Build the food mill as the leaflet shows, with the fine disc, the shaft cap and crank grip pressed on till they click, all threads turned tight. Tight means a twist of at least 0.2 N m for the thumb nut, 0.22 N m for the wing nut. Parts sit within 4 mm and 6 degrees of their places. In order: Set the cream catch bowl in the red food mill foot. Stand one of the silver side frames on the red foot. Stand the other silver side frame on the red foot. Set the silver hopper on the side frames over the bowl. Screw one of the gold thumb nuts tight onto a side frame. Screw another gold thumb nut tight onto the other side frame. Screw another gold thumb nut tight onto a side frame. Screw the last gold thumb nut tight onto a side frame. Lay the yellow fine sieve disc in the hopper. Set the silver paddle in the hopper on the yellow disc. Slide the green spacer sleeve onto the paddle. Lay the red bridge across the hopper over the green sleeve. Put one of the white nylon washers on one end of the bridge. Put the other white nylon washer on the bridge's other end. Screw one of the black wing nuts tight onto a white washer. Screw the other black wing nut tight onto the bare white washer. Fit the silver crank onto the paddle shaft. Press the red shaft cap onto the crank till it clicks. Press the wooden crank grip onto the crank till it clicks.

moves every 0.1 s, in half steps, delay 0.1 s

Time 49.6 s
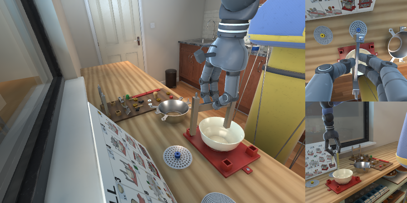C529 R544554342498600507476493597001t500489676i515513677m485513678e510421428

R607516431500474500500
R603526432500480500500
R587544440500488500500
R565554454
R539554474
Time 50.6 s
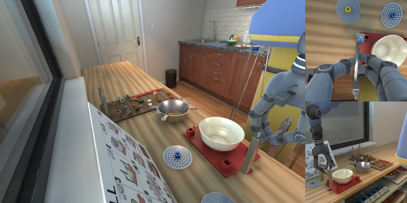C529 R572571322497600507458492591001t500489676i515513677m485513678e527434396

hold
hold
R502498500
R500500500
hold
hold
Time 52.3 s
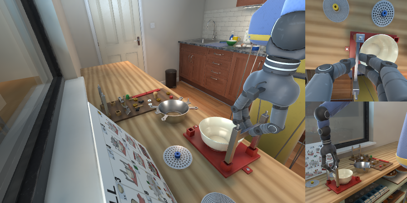C529 R566573334497600507458492590001t500489676i515513677m485513678e520434406

hold
hold
R502500500t500525487i500479490m500479490
R504502499
R504502499e506498492
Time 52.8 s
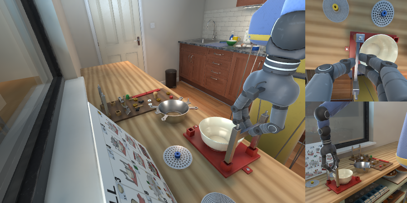C529 R566573334497600507458492590001t500489676i515513677m485513678e520434406

R504502499e506498492
R502502500e503508495
R504502499
R502504500
R502506501
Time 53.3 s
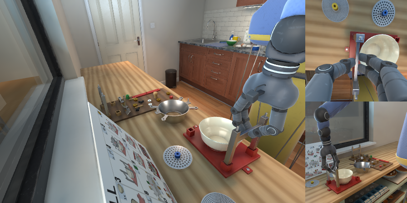C529 R566575334497600507458492590001t500489676i515513677m485513678e520435405

R504508501
R504508499
R504508499
R504508499
R504508499
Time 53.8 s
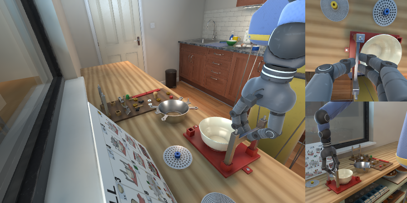C529 R566578334497600507458492590001t500489676i515513677m485513677e520437405

R504508499
R502508500
R502506500
R502504500
R504502499
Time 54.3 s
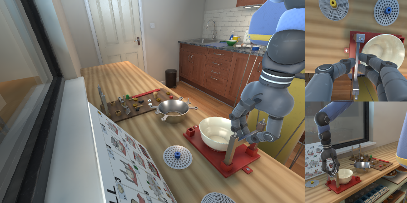C529 R566581334497600507458492590001t500489676i515513677m485513677e520439404

R504502499
hold
R502500500
hold
hold
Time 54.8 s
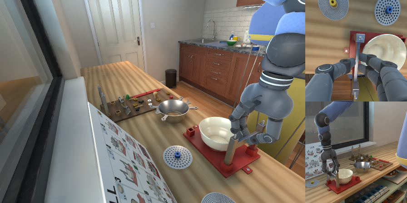C529 R566582334497600507458492590001t500489676i515513677m485513677e520440404

R504496499
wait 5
Rt500513495i500489496m500489496
Rt500501500i500499500m500499500
R502496501t500499500i500501500m500501500
R502496501t500498499i500503499m500503499
R502494500t500497499i500503499m500503499
R504490499t500491500i500508500m500508500
